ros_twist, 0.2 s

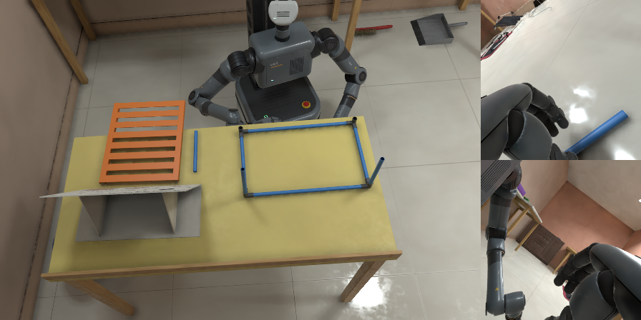R 377 -143 464, 7 65 -76, 8 76 65, 42, tips 16 17 124, 26 76 124, 6 76 125, -13 40 67. L 502 244 59, 0 0 -100, -80 -61 0, 31, tips 17 -23 124, 26 -71 124, 6 -71 124, -13 -40 67. Base. Camera 1395 -541 2051, -50 10 -86, 30 95 -6

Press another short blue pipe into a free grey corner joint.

right_twist: {linear: {x: 0.000, y: 0.000, z: 0.000}, angular: {x: 0.00, y: 0.00, z: 0.00}}
right_gripper: {position: 0.041}
right_thumb: {thumb_x: 0.000, thumb_y: 0.000, thumb_z: 0.000}
right_index: {index_x: 0.000, index_y: 0.000, index_z: 0.000}
right_middle: {middle_x: 0.000, middle_y: 0.000, middle_z: 0.000}
right_ring: {ring_x: 0.000, ring_y: 0.000, ring_z: 0.000}
left_twist: {linear: {x: 0.023, y: 0.005, z: -0.090}, angular: {x: 0.00, y: 0.00, z: 0.00}}
left_gripper: {position: 0.031}
left_thumb: {thumb_x: 0.000, thumb_y: 0.000, thumb_z: 0.000}
left_index: {index_x: 0.000, index_y: 0.000, index_z: 0.000}
left_middle: {middle_x: 0.000, middle_y: 0.000, middle_z: 0.000}
left_ring: {ring_x: 0.000, ring_y: 0.000, ring_z: 0.000}
cmd_vel: {linear: {x: 0.000, y: 0.000}, angular: {z: 0.00}}
